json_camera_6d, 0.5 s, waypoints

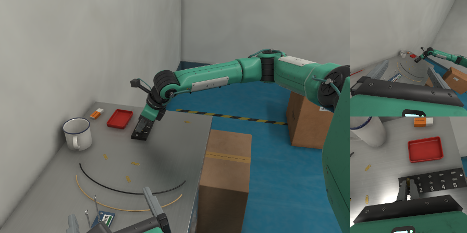R -123 38 1189, -46 66 59, 21 -56 80, 9. L -99 146 533, -33 -39 86, 93 -31 22, 110. Camera 759, 0 -81 -59
{"right": {"position": [-0.123, 0.038, 1.189], "rotation": [-0.862, -0.491, -0.123, 0.207, -0.563, 0.800], "gripper": 0.009}, "left": {"position": [-0.099, 0.146, 0.533], "rotation": [-0.178, -0.869, -0.461, 0.925, -0.307, 0.222], "gripper": 0.110}}

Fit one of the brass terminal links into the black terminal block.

{"right": {"position": [-0.123, 0.041, 1.191], "rotation": [-0.862, -0.492, -0.121, 0.210, -0.563, 0.799], "gripper": 0.006}, "left": {"position": [-0.099, 0.146, 0.533], "rotation": [-0.177, -0.869, -0.462, 0.926, -0.307, 0.222], "gripper": 0.110}}
